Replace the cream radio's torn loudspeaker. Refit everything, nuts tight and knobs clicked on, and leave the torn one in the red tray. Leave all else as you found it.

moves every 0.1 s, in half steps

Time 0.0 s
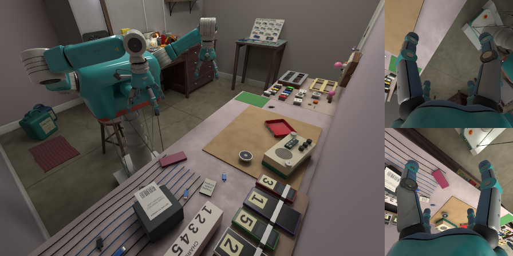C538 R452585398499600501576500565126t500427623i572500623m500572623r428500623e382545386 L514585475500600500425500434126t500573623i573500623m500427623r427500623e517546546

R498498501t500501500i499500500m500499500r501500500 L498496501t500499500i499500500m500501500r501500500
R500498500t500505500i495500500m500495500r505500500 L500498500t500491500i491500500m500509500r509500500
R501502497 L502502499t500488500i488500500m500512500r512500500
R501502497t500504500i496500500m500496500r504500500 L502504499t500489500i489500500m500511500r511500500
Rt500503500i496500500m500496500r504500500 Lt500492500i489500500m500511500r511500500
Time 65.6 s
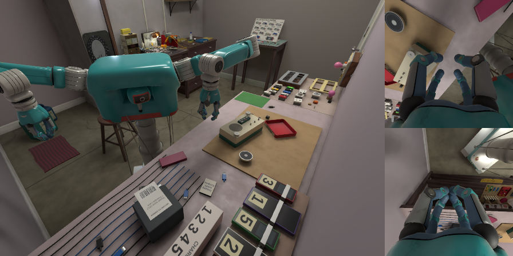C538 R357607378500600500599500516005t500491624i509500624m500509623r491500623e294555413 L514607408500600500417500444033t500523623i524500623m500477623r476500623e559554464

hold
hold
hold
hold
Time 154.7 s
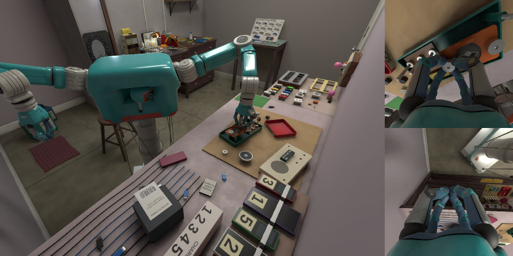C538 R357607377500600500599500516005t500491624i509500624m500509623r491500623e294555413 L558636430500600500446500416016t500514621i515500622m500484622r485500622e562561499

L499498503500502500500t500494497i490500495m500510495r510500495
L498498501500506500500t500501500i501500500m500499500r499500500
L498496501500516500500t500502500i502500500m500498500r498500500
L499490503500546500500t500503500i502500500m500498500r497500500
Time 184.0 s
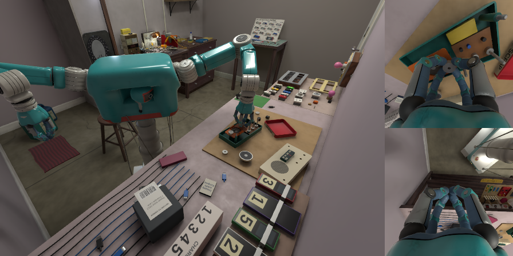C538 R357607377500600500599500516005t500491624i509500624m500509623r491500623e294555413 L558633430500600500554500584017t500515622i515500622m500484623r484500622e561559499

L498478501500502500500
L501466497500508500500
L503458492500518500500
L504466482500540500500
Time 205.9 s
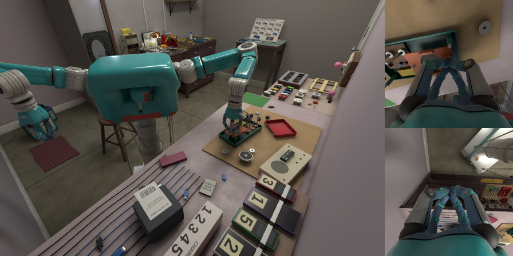C538 R357607377500600500599500516005t500491624i509500624m500509623r491500623e294555413 L541632416500600500464500407000t500507621i507500621m500493621r493500621e565565483

L501496502500622500500t500479484i471500475m500529474r529500474
L500498500499622498500t500487490i479500484m500521484r520500484e499496498
L500498500499622498500t500494496i488500493m500512492r511500493
L500496500498620501500t500501500i498500499m500503498r502500499
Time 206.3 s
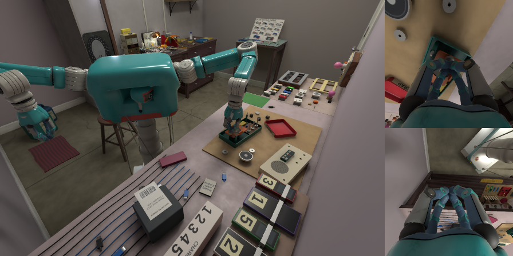C538 R357607377500600500599500516005t500491624i509500624m500509623r491500623e294555413 L541631416500600500404500471000t500506620i506500620m500494620r494500620e565565483

L499498503500620500500t500503501i502500501m500498501r498500501
L499498503499622498500
L500498500499622498500
L500498500498620501500t500492496i489500493m500511493r511500493
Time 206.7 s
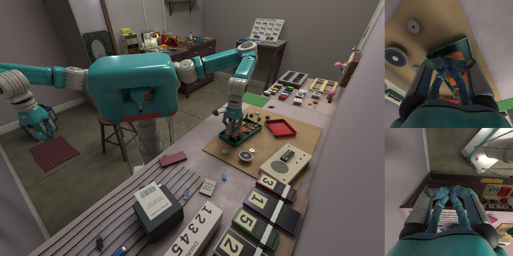C538 R357607377500600500599500516005t500491624i509500624m500509623r491500623e294555413 L541631416500600500418500557003t500509621i509500621m500492621r491500621e565565483

L501498502500622500500t500481487i474500479m500526478r526500479
L501498502499622498500t500475479i467500466m500534465r533500466
L498498501499622498500t500482486i474500477m500527476r526500477
L498498501500620500500t500489491i481500485m500519485r518500486e499496498
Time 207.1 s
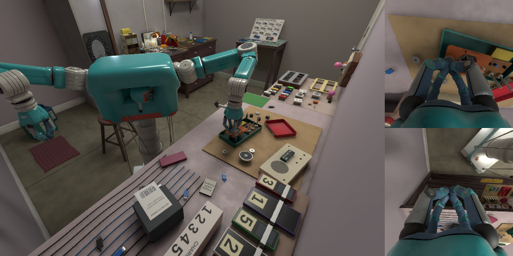C538 R357607377500600500599500516005t500491624i509500624m500509623r491500623e294555413 L541632416500600500493500600000t500505619i506500619m500495619r495500619e565566483

L500498500500586500500t500495496i489500493m500511493r509500494
L500496500498536501500t500501500i498500499m500501499r501500500
L499498503500508500500t500504502i503500502m500497501r496500502
hold
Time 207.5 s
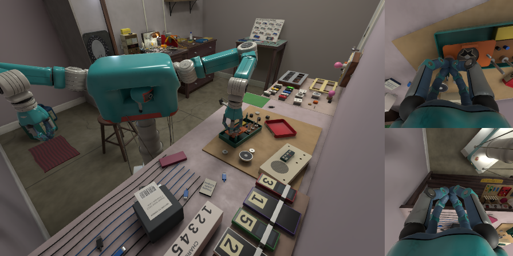C538 R357607377500600500599500516005t500491624i509500624m500509623r491500623e294555413 L541632416500600500521500598004t500509621i509500621m500492621r491500620e565565483

hold
Lt500491495i488500492m500513492r512500493
Lt500480486i473500477m500528478r527500478
Lt500475480i467500467m500533468r533500468
L501504502t500483487i475500478m500525478r525500478
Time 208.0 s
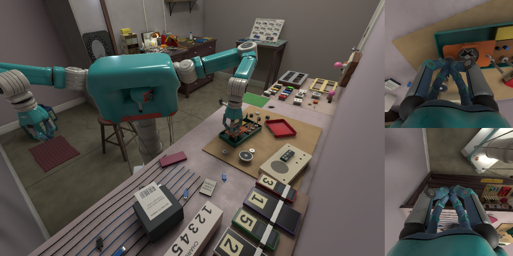C538 R357607377500600500599500516005t500491624i509500624m500509623r491500623e294555413 L541632416500600500521500598000t500505619i506500619m500495618r494500619e565565483

L501514502t500489492i482500487m500517487r517500487
L500516500500474500500t500496497i491500494m500509494r509500494
L498506501500426500500t500502500i500500499m500500501r499500500
L498504501501390502500t500499500i496500498m500504498r504500498
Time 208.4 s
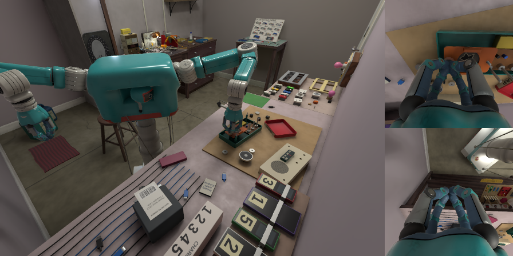C538 R357607377500600500599500516005t500491624i509500624m500509623r491500623e294555413 L542634416500600500496500600000t500507619i507500619m500494619r493500619e565566483

L498504501501378502500t500487492i479500485m500521485r520500485
L499504503501378502500t500477482i467500469m500532468r532500469
L500504500500378500500t500477481i467500467m500533467r533500468
L500502500500378500500
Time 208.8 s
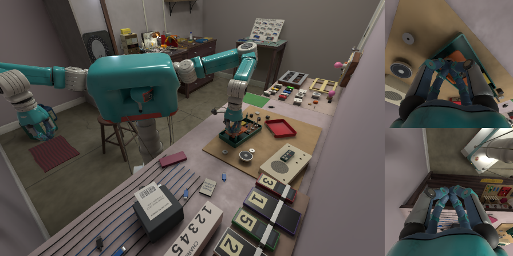C538 R357607377500600500599500516005t500491624i509500624m500509623r491500623e294555413 L541634416500600500420500560000t500504618i506500619m500495618r494500619e565566483

L500502500501378502500i467500468
L500502500501378502500t500478482m500532468
L500502500501376502500r533500468
L501502502501376502500e497492499
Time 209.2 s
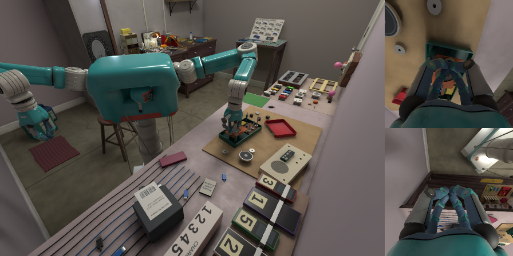C538 R357607377500600500599500516005t500491624i509500624m500509623r491500623e294555413 L541634416500600500403500475000t500505618i506500619m500495618r494500619e565566483

L501502502502378499500t500477481i466500467m500533468
L501502502502378499500
L499502503501376502500
L499502503501376502500
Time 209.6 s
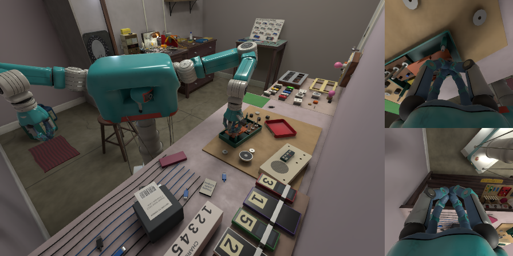C538 R357607377500600500599500516005t500491624i509500624m500509623r491500623e294555413 L541634416500600499460499408000t500505619i506500619m500496619r494500619e565565483

L500502504503378501500t500477481
L500502504503378501500i467500467m500532468r533500468
L499502503501376502500t500478482i467500468m500532469r532500469
L501504502501376502500i468500469m500532470
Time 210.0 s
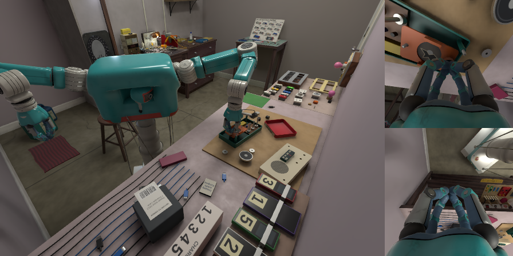C538 R357607377500600500599500516005t500491624i509500624m500509623r491500623e294555413 L541634416500600499547500412000t500505619i506500620m500496619r494500619e565565483

L501502502503378501500t500479483i468500470m500531471r532500470
L500502504503378501500r531500471
L500504504503378501500i469500471
L500504504501378502500t500479484m500530472r531500472
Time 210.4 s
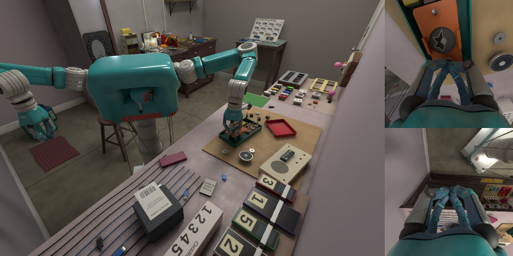C538 R357607377500600500599500516005t500491624i509500624m500509623r491500623e294555413 L541634416500600500596500470000t500505619i506500620m500496619r494500620e565565483

L499502503501376502500i469500472
L499504503503376501500t500480484
L499504503503376501500i470500473m500530473r530500473e499498494
L499498503501404502500t500481485i470500474m500529475r529500474
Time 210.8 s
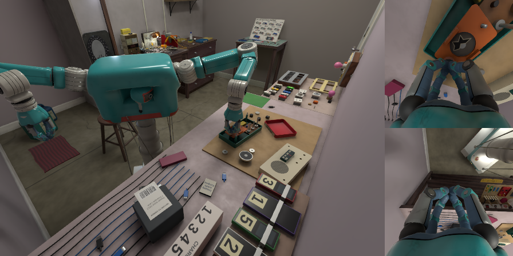C538 R357607377500600500599500516005t500491624i509500624m500509623r491500623e294555413 L541633416500600500575500566000t500505619i506500620m500495619r494500620e565565483

L499486503501452502500i471500475m500528476r529500475
L501482502500514500500t500482486r528500476
L501486502499572498500i472500476m500527477
L499494503499608498500t500482487i472500477r527500477
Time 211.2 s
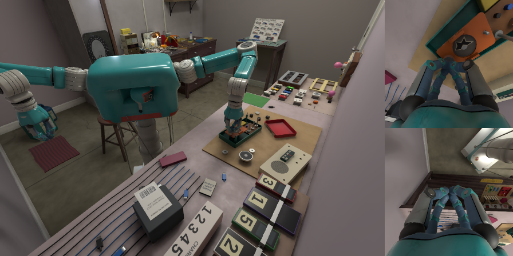C538 R357607377500600500599500516005t500491624i509500624m500509623r491500623e294555413 L541631416500600500578500563000t500505620i506500620m500495620r494500620e564565483

L500498500500620500500t500483487i473500477m500526478r527500478
L500498500500622500500
L500498500499622498500t500483488i474500478m500526479r526500479
L499498503497622499500t500486490i477500482m500523482r523500482
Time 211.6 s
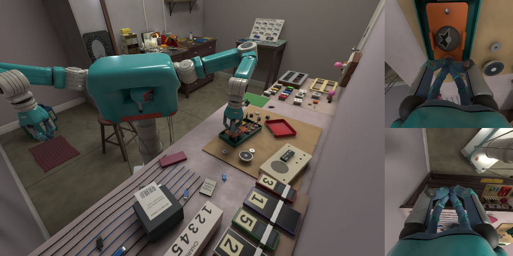C538 R357607377500600500599500516005t500491624i509500624m500509623r491500623e294555413 L541631416500600500598500479000t500505620i506500620m500495620r494500620e565565483

L499498503498622501500t500492495i485500490m500514490r515500490
L500496500500620500500t500498499i494500497m500505497r506500497
L500498500499620498500t500503501i501500500m500498500r498500500e499494498
L500498500497622499500i501500500m500499500r499500500
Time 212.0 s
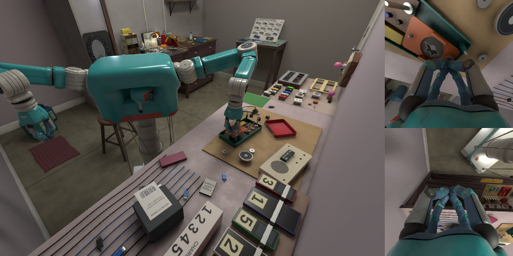C538 R357607377500600500599500516005t500491624i509500624m500509623r491500623e294555413 L541631416500600500544500410001t500507621i508500621m500493621r492500621e565565483

L499496503497622499500
L499498503499622498500
L501498502499622498500t500490494i485500490m500515491r515500491
L500498500500620500500t500481486i472500477m500527478r527500478
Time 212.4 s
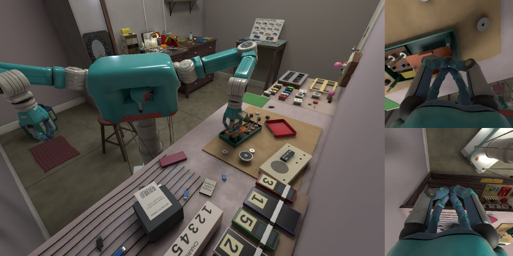C538 R357607377500600500599500516005t500491624i509500624m500509623r491500623e294555413 L541631416500600500457500410001t500507621i508500621m500493620r492500621e565565483

L501498502500620500500t500479483i470500473m500529473r530500473
L499498503499622498500t500486490i478500483m500522483r521500483
L500498500497622499500t500493495i486500491m500513491r513500491
L500496500498620501500t500499499i496500497m500504497r504500497
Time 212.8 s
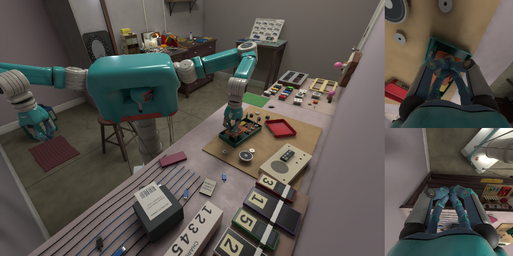C538 R357607377500600500599500516005t500491624i509500624m500509623r491500623e294555413 L541631416500600500403500478000t500506619i506500620m500495619r494500620e565565483

L501498502500620500500t500504501i503500501m500497501r497500501
L499498503499622498500t500503501
L498498501499622498500t500502501
L500498500500622500500t500495498i492500496m500507496r507500496e499494498
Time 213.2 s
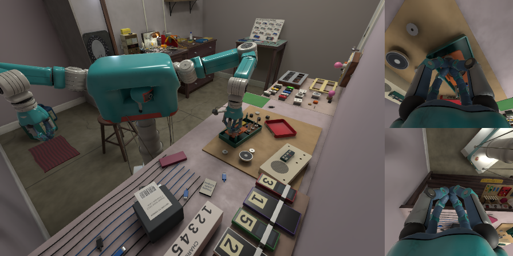C538 R357607377500600500599500516005t500491624i509500624m500509623r491500623e294555413 L541631416500600500422500562004t500509621i509500621m500492621r491500621e565566484

L500498500500622500500t500483489i476500482m500523482r523500482
L500496500497620499500t500475480i466500467m500533467r534500467
L499498503499620498500t500481485i472500475m500527475r527500476
L499496503500594500500t500487491i480500484m500520485r520500485
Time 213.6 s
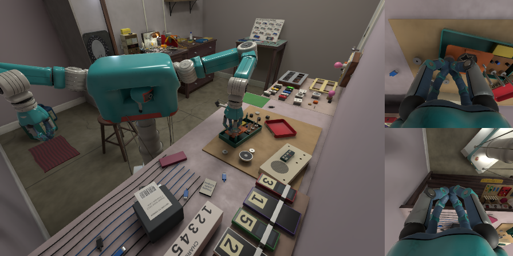C538 R357607377500600500599500516005t500491624i509500624m500509623r491500623e294555413 L541631416500600500500500600000t500505619i506500619m500495618r494500618e565565483

L498498501500548500500t500494496i488500492m500512493r511500493
L500498500t500500499i497500498m500503499r503500499
Lt500504502i504500502m500496502r496500502
hold
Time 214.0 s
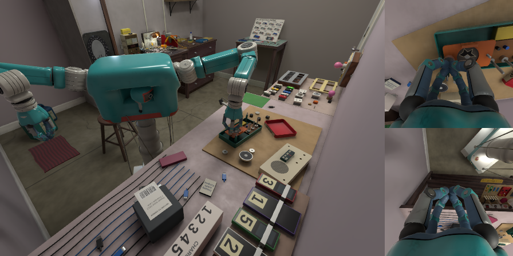C538 R357607377500600500599500516005t500491624i509500624m500509623r491500623e294555413 L541631416500600500521500598001t500508620i508500620m500493620r492500620e565565483

Lt500502501
Lt500494497i491500495m500509495r509500495
Lt500482488i475500481m500525481r525500481
L501502502t500474478i466500464m500534465r534500465
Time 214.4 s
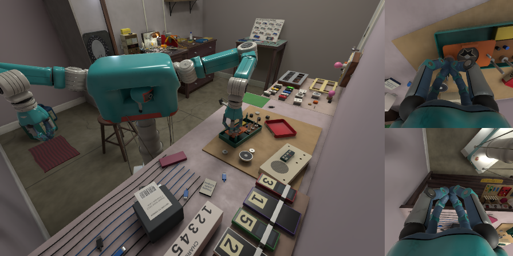C538 R357607377500600500599500516005t500491624i509500624m500509623r491500623e294555413 L541631416500600500520500598000t500506619i506500619m500495619r494500619e565565483

L501512502t500480483i471500473m500528473r528500473
L499516503500482500500t500487489i479500482m500521483r521500483
L498510501501436502500t500493495i487500491m500513491r513500491
L500502500501396502500t500499498i495500497m500504497r504500497
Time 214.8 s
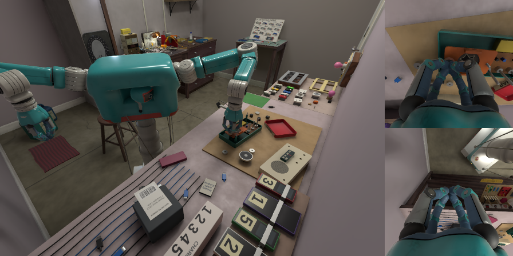C538 R357607377500600500599500516005t500491624i509500624m500509623r491500623e294555413 L542634416500600500490500599000t500506618i507500619m500495618r493500619e565566483

L498502501501380502500t500505502i504500502m500495502r495500502
L499502503501378502500t500496498i491500495m500509495r509500495
L499502503503378501500t500484489i476500480m500525480r524500481
L499502503503378501500t500476481i467500467m500534467r533500468
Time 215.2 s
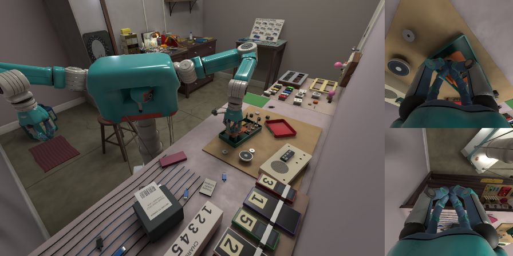C538 R357607377500600500599500516005t500491624i509500624m500509623r491500623e294555413 L541634416500600500416499554000t500505618i506500618m500495618r494500618e565566483

L500500500500378500500i467500468m500532468r532500468
L500500500500378500500m500532469r532500469
L500500500500378500500t500478482e499496498
L500500500501378502500
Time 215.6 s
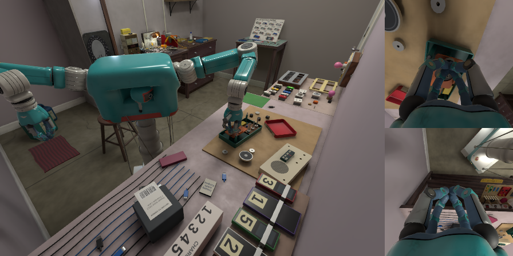C538 R357607377500600500599500516005t500491624i509500624m500509623r491500623e294555413 L541634416500600500405500468000t500505618i506500619m500496618r494500619e565566483

L500500500501378502500i467500468
L501500502501378502500
L501500502502378499500t500477481m500533468r533500468
L501500502502378499500i466500467
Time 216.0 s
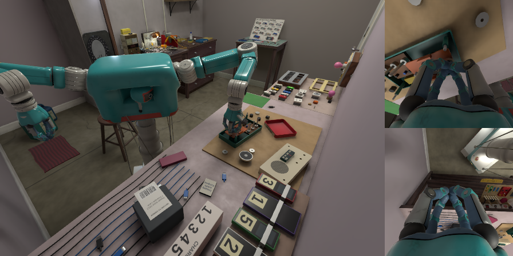C538 R357607377500600500599500516005t500491624i509500624m500509623r491500623e294555413 L541634416500600500466500406000t500505619i506500619m500496619r494500619e565566483

L499500503501378502500t500477481
L499502503501378502500
L499502503503378501500
L499502503503378501500t500477481i467500467m500532468r533500468e498494496
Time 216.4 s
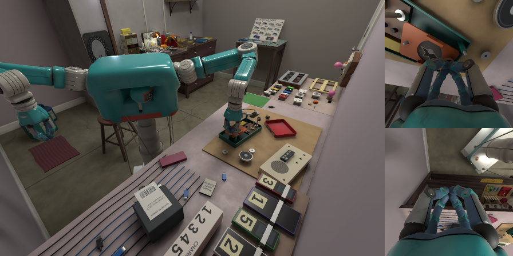C538 R357607377500600500599500516005t500491624i509500624m500509623r491500623e294555413 L541634416500600500553500415000t500505619i506500619m500496619r494500619e565566483

L499502503501378502500i467500468m500532469
L499502503501378502500t500478482r532500469
L500502504503378501500i468500469m500532470
L500502504503378501500t500479483i468500470m500531471r532500470
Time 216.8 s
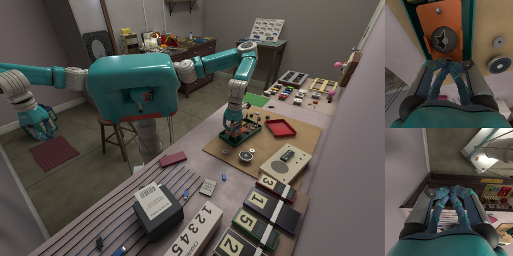C538 R357607377500600500599500516005t500491624i509500624m500509623r491500623e294555413 L541634416500600499599500488000t500505619i506500620m500496619r494500620e565565483

L499502503503378501500
L499502503503378501500i469500471r531500471
L501502502501378502500m500530472
L501502502501396502500t500479484i469500472r531500472
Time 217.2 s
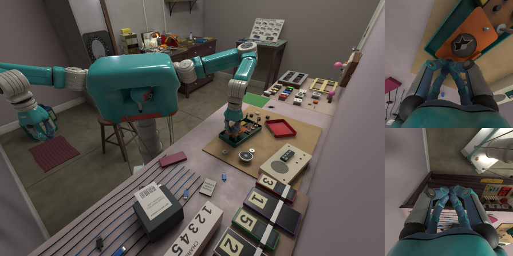C538 R357607377500600500599500516005t500491624i509500624m500509623r491500623e294555413 L541633416500600500572500569000t500505619i506500620m500496619r494500620e565565483

L499502503500442500500
L499502503500482500500t500480484m500530473r530500472
Li470500473m500529474r530500473
Lt500481485i471500474m500528475r529500474
L499500503t500482486i472500476m500528476r528500476
L499496503
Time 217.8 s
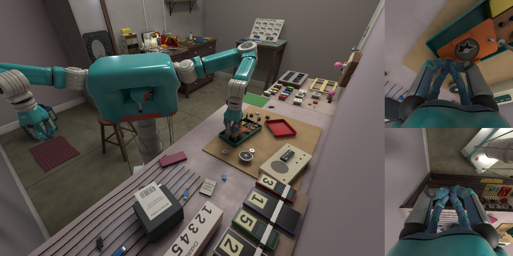C538 R357607377500600500599500516005t500491624i509500624m500509623r491500623e294555413 L541633416500600499560501580000t500505620i506500620m500495619r494500620e565565483

L499492503500514500500m500527477
L499492503500550500500i472500476r528500476
L500494500500580500500t500482487i472500477r527500477
L500496500500592500500m500527478
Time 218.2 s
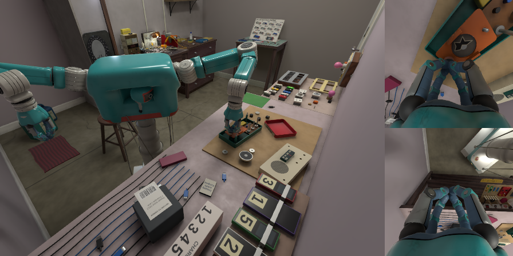C538 R357607377500600500599500516005t500491624i509500624m500509623r491500623e294555413 L541633416500600500583500556000t500505620i506500620m500495619r494500620e565565483

L501496502499594498500t500483487i473500477m500526478r527500478
L499496503499594498500i473500478m500526479r526500479
L498498501500578500500t500484488i474500479m500525480r525500480
L500498500500544500500t500488492i479500485m500520486r520500486
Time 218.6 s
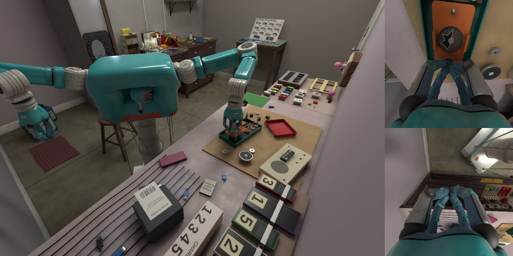C538 R357607377500600500599500516005t500491624i509500624m500509623r491500623e294555413 L541632416500600500600500494000t500505620i506500620m500495620r494500620e565565483

Lt500494496i488500492m500511493r511500493
Lt500501500i498500499m500502499r502500499
L499498503t500503501i501500500m500499500r499500500
L498498501500506500500t500503501i501500500m500498500r498500500
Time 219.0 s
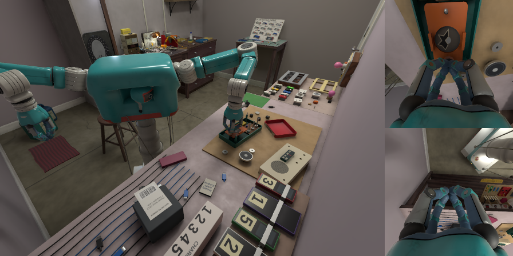C538 R357607377500600500599500516005t500491624i509500624m500509623r491500623e294555413 L541632416500600500599500488001t500508621i508500621m500493621r492500621e565565483

L500498500500522500500t500507501i506500501m500494501r494500501
L500498500500536500500t500512502i512500502m500487502r488500502
L499500503498540501500t500514501i515500501m500485502r486500502
L499500503498542501500i511500501
